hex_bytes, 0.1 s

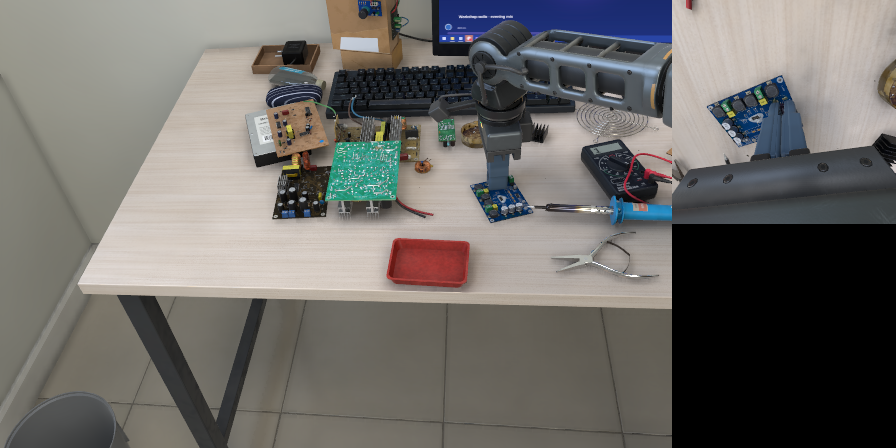R 163 710 826, 0 100 0, 1 0 100, 4. Camera 725, -9 68 73, 99 13 0

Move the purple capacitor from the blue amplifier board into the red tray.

800800800800800800FFE
